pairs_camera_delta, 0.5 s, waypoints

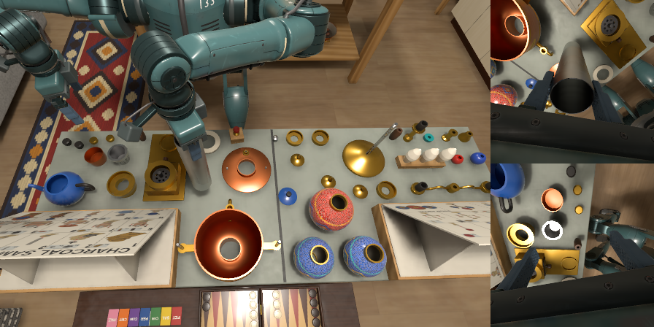R -439 -159 675, -2 43 90, -29 -87 41, 104. L -115 -41 528, -2 44 90, -53 -77 36, 53. Base. Camera 770, 2 -44 -90

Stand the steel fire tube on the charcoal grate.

R: position x=+0 y=+0 z=+0 | L: position x=-101 y=-35 z=+1 rotation rx=-0.2 ry=+0.1 rz=+0.0 grip=-10 | base forward=+0 left=+0 turn_left=+0.0
